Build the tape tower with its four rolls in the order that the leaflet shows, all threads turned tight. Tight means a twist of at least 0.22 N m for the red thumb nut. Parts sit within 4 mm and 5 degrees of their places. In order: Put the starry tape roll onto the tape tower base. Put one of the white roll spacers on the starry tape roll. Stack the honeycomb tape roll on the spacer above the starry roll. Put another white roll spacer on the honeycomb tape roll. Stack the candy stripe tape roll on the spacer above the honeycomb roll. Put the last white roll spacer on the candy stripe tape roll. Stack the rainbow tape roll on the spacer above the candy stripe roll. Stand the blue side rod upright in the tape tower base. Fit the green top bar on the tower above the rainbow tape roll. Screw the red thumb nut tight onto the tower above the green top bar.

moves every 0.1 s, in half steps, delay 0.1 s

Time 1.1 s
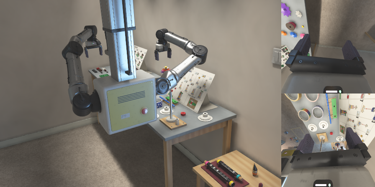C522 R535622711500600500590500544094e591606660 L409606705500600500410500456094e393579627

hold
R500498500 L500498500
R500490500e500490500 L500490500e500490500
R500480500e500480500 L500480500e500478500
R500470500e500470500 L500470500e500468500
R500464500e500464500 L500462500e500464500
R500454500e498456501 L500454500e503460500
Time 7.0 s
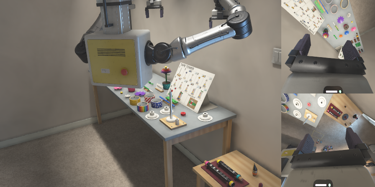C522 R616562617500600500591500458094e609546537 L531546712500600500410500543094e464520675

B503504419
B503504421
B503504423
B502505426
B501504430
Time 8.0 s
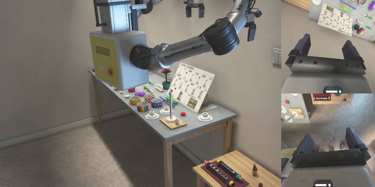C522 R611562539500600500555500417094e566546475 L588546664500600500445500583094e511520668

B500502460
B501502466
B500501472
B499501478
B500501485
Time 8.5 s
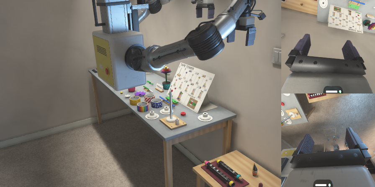C522 R604562521500600500544500410094e551546464 L597546648500600500456500590094e520520663

B501501492
hold
hold
L485524510496498508500e499510531
L471550521492496516500e496518557
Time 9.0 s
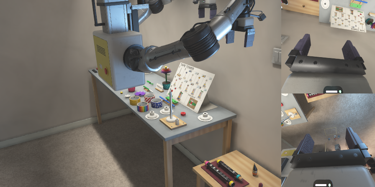C522 R602562518500600500542500409094e549546464 L598547645499600500458500591094e521520665

L458572531489494524500e491522569
L452582533487492528500e490526571
L450586537484490531500e490532571
L449586538482490529500e489538570
L449588538482492529500e490542564
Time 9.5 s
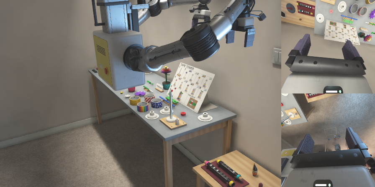C522 R602562518500600500542500409094e549546464 L586568654476596487452500587094e518528684

L449588535482492529500e491550563
L450586534482492529500e492566567
L450584537484492528500e491572566
L450586537484492528500e487568558
L452584536483492526500e486560550
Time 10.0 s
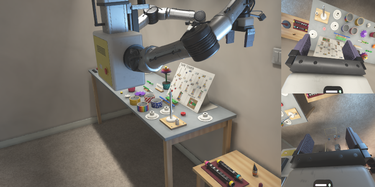C522 R602562518500600500542500409094e549546464 L572592664453583469445500583094e515545702

L452584536481492525500e482558545
L450586537483492521500e481558543
L451586538486494518500e476568544
L453586537488496517500e477578541
L453588537490496513500
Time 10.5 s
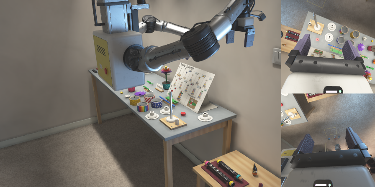C522 R602562518500600500542500409094e549546464 L559615674440566454439500580094e510563714

L453586537493496511500
L454586539493498508500
L454588542493498508500e479548519
L453588540495498507500
L454588539497498505500
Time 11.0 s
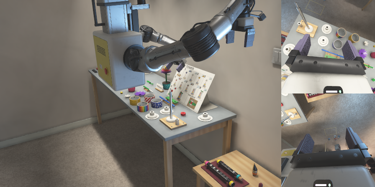C522 R602562518500600500542500409094e549546464 L546639685436556448437500578094e503578720

L454588539495498507500
L454586539495498507500e482550506
L454588539495498507500e482560504
L454588539497498505500e477568503
L455588536497498505500e482566496
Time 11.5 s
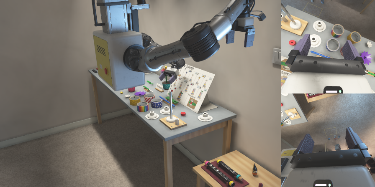C522 R602562518500600500542500409094e549546464 L533663695434549444435500576094e497594722

L459590532497498505500e494562487
L471590525497498502500e505562478
L483586514498500501500e514564469
L492576506e520560464
L498562501500500500500
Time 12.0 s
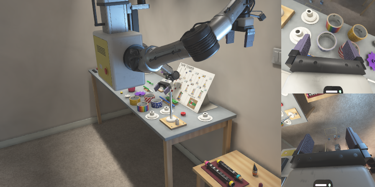C522 R602562518500600500542500409094e549546464 L525687702433545442434500576094e499612715

L500536500
hold
R501500502 L501500502
hold
L498502497
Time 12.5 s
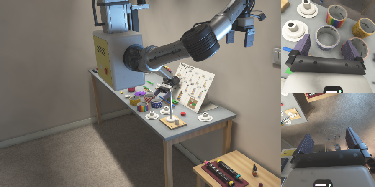C522 R602562518500600500542500409094e549546464 L525694702433545441434500575094e500616712

L486510488
L473518478
L470522475
L473522478
L478520482
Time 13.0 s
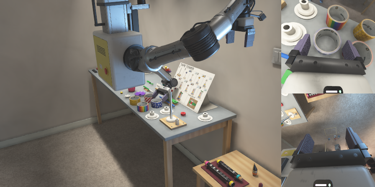C522 R602562518500600500542500409094e549546464 L519698698433545442434500576094e496617715

L480518485
L489512489
hold
hold
L501500502500500500490
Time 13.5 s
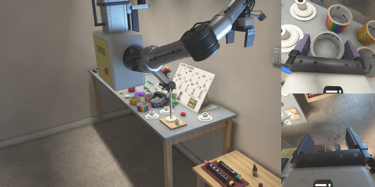C522 R602562518500600500542500409094e549546464 L516701695433545441434500575094e494618715

hold
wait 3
L500500500500500500495
hold
hold
L500472500e498472517
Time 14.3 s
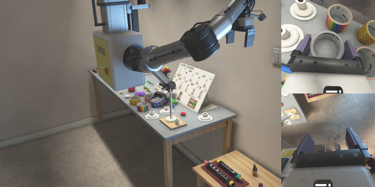C522 R602562518500600500542500409094e549546464 L516701695433545441434500575089e495618715

L499442498
L504418492500494500500
L507406477500486500500
L515408455498478501500e451452538
L521416440498468501500e454464532
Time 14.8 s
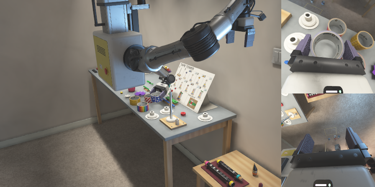C522 R602562518500600500542500409094e549546464 L517682691437546437429500571089e486603725

L524420430498464501500
L523422429500462500500
L524422430499462498500
L524422430497462500500
L525422429498462501500e473468514
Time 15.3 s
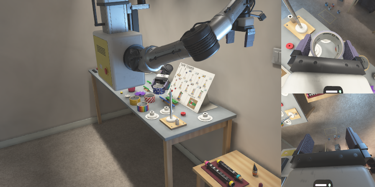C522 R602562518500600500542500409094e549546464 L523661672461546420410500544089e475594732

L527422430498462501500e474466513
L525422432500462500500e479470509
L523424433499462498500e481470508
L526430433499462498500
L526440433498464501500
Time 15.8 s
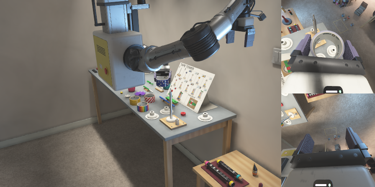C522 R602562518500600500542500409094e549546464 L529642655488546412401500514089e470587734

L524458437498466501500
L521478443499466498500
L522498447499468498500
L522510447500470500500e538498490
L522516447500470500500
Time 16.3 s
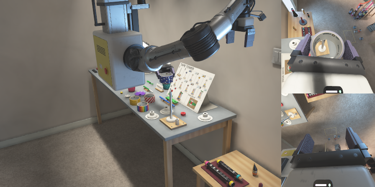C522 R602562518500600500542500409094e549546464 L536633637519545413402500479089e476583733

L519516447500470500500
L517514454500474500500
L515512465500480500500
L508508481502488499500
hold
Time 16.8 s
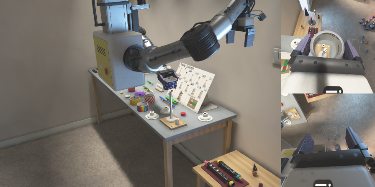C522 R602562518500600500542500409094e549546464 L540637625538545419410500457089e494573725

hold
hold
L500524500
L500548500
L500568500
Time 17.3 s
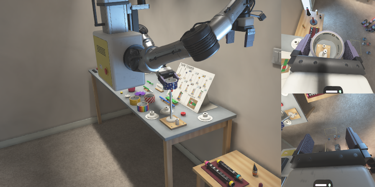C522 R602562518500600500542500409094e549546464 L540641625539545420410500456089e495577725

L498580501
L498586501
L498588501
L500590500
L500590500
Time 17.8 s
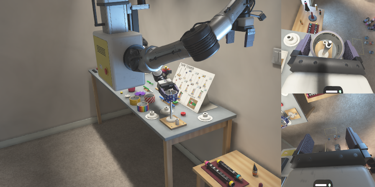C522 R602562518500600500542500409094e549546464 L540663625539545420410500457089e490602724

L500588500
L501586502
L501584502
L498578501
L497560500
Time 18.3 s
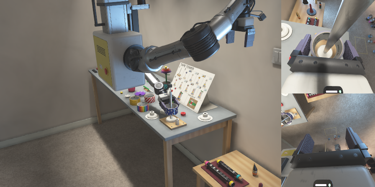C522 R602562518500600500542500409094e549546464 L540687625539545420410500457089e475629717

L498542501
L501532502
L500524500500500500510
L500514500
hold
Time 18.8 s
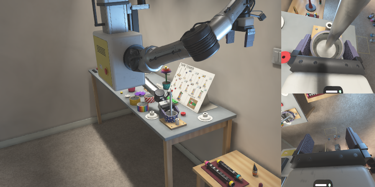C522 R602562518500600500542500409094e549546464 L540697625539545420410500457089e471637712

L501502502
hold
hold
hold
L491486517
L483470539500500500460
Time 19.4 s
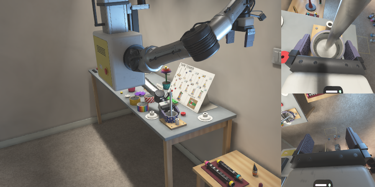C522 R602562518500600500542500409094e549546464 L540697626539545420410500457094e470636713

L480458562500498500460
L489452567500498500460
L530462550500496500500
L573476531500494500460
L597486513500492500463
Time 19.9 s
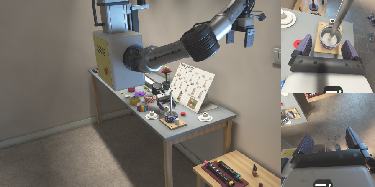C522 R602562519500600500542500409094e549546464 L541687640541546421411500454078e466629720

L600492507500488500500
L600496507500484500500e565502476
L602496506500480500500e567498475
L602496506500476500500e566496474
L599500506500474500500e564494472
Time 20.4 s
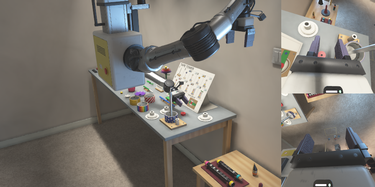C522 R602562518500600500542500409094e549546464 L569685642552545427419500442046e484629713

L592512501500474500500
L582524494500478500500
L557536485500488500500
L535540483502494499500
L514528489
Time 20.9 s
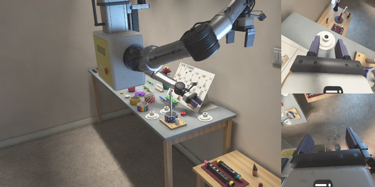C522 R602562518500600500542500409094e549546464 L591690641564545437430500429046e495635701

hold
hold
hold
hold
hold
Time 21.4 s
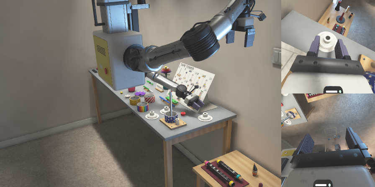C522 R602562518500600500542500409094e549546464 L592693640564545438431500428046e496636700

L500500500
L499500498
hold
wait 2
L513516487
L524530476
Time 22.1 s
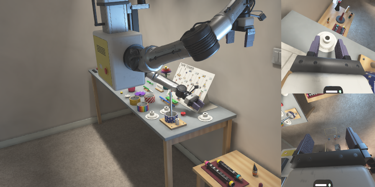C522 R602562518500600500542500409094e549546464 L592693640564545438431501428046e496637698

L525532470
L523528477
L521526481
L521522481
L511512489
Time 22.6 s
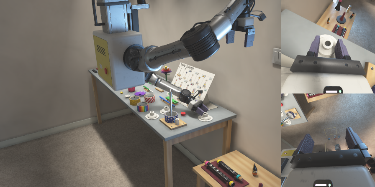C522 R602562518500600500542500409094e549546464 L598701633564545438430500428046e501644686

L503504498
hold
L500500500500500500479
hold
hold
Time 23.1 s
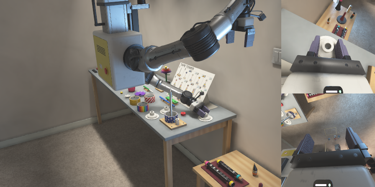C522 R602562518500600500542500409094e549546464 L599702632564545438430500428046e501644685

L501500502
hold
hold
hold
hold
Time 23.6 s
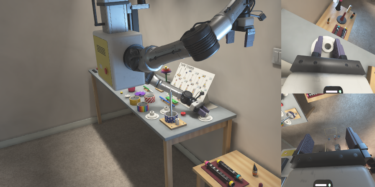C522 R602562518500600500542500409094e549546464 L599702632564545438431500428030e501644684

L500500500500500500494
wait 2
L500472500
L499440498
L496416501500502500500
L488404497500504500500
L471400490500508500500
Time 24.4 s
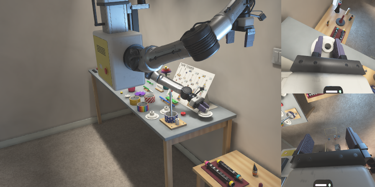C522 R602562518500600500542500409094e549546464 L599688632564545438430501428030e505629698

L462400487498510501500
L456404486498512501500
L454404483501514502500
L448406483501514502500
L445410485500512500500
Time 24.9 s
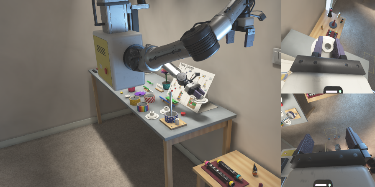C522 R602562518500600500542500409094e549546464 L587662628558546432424500435030e511597711

L434416488500514500500
L426422487500514500500
L417432492500514500500
L410444492500516500500
L404454494500516500500
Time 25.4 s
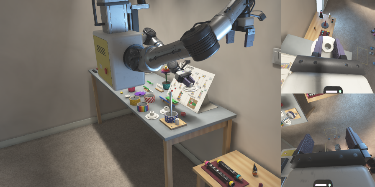C522 R602562518500600500542500409094e549546464 L567641626549546426417500445030e506574718

L401462497500514500500
L402472499500514500500
L412484498500514500500
L441510496499510498500
L472534497
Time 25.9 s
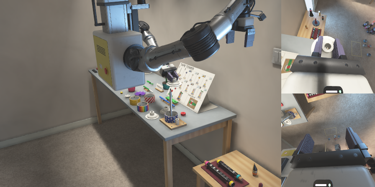C522 R602562518500600500542500409094e549546464 L542633625540546421411500455030e496568724

L490530497500502500500
hold
hold
hold
L500516500
